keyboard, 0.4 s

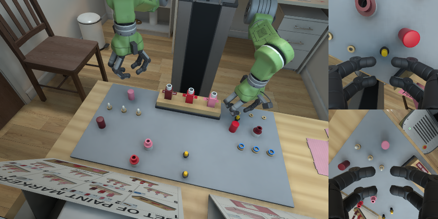R -96 413 517, 0 100 0, 83 0 55, 22, tips 19 -19 131, 18 19 131, -18 18 131, -18 -18 130. L 303 530 471, -3 100 9, -93 0 -36, 22, tips 19 19 130, 18 -19 131, -18 -19 130, -18 19 130. Base. Camera 1326, 3 76 65, 100 -4 0

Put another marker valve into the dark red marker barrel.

R> d31 f10 s39 k2 e6 l1 L> a1 f14 s1 x1 thumb 0 -1 0 index 0 2 0 middle 0 1 0 ring 0 -1 0
